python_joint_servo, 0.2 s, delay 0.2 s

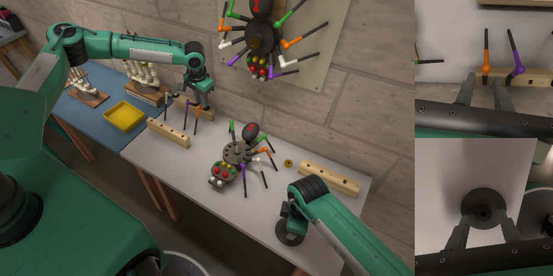R joints 71 68 -91 124 -107 79 -47, 441 -319 44, 0 0 -100, -97 -25 0, 48. L joints 100 29 -112 83 99 -73 42, 678 162 133, 4 0 -100, 16 99 0, 30. Torso joints 585. Base. Camera 103 -323 801, 50 41 -76, 56 -82 -8
right.servo_j([1.237, 1.193, -1.583, 2.171, -1.861, 1.373, -0.815])
right.gripper.move(0.048)
left.servo_j([1.739, 0.505, -1.948, 1.445, 1.730, -1.274, 0.739])
left.gripper.move(0.030)
torso.move(0.585)
base.move(0.000, 0.000, 0.000)

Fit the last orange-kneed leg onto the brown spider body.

left.servo_j([1.681, 0.496, -1.968, 1.425, 1.688, -1.223, 0.884])
